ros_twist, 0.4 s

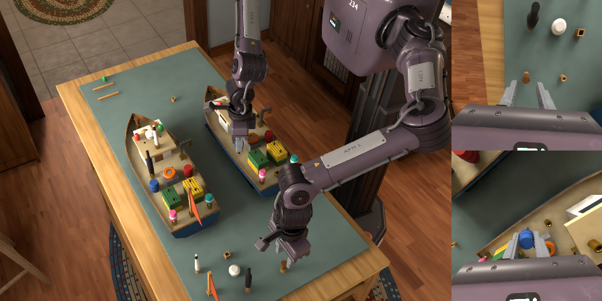R 486 83 128, 0 0 -100, -38 -93 0, 27. L 512 451 86, 0 -1 -100, 13 -99 1, 38. Base. Camera 853 929 1135, -24 -62 -75, -93 37 -1

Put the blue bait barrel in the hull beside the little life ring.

right_twist: {linear: {x: -0.001, y: 0.000, z: 0.000}, angular: {x: 0.00, y: 0.00, z: 0.00}}
right_gripper: {position: 0.019}
left_twist: {linear: {x: 0.001, y: 0.009, z: -0.002}, angular: {x: 0.00, y: 0.00, z: 0.00}}
left_gripper: {position: 0.038}
cmd_vel: {linear: {x: 0.000, y: 0.000}, angular: {z: 0.000}}
